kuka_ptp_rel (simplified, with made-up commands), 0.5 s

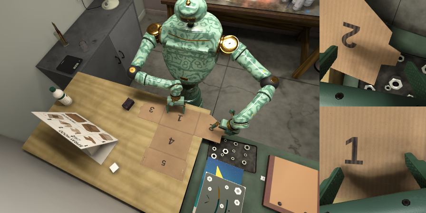R joints 81 12 -100 107 82 -96 113, 410 25 34, 38 9 -92, 27 -96 2, 101. L joints 60 64 -65 93 120 -95 55, 447 352 42, 0 -28 -96, -3 96 -28, 110. Torso joints 487. Base. Camera 881 238 1114, -39 -27 -88, -37 92 -12

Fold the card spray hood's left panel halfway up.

R: PTP_REL {A1 -2.82, A2 0.01, A3 -1.12, A4 -1.81, A5 -4.13, A6 2.48, A7 -1.38}
L: PTP_REL {A1 -1.95, A2 -1.39, A3 -0.26, A4 -2.28, A5 -1.84, A6 2.23, A7 -2.38}
